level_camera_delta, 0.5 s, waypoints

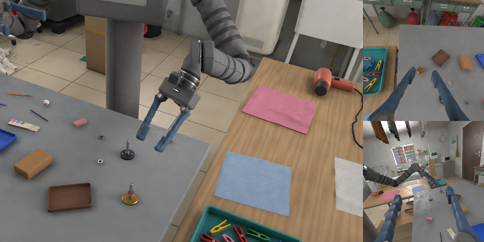R -412 452 1035, 88 7 -47, -47 3 -88, 124. L -6 592 714, -43 72 -54, -80 -2 60, 46. Camera 1539, 7 59 80, 99 -12 0

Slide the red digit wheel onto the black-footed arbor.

R500500500 L458575442531466480500
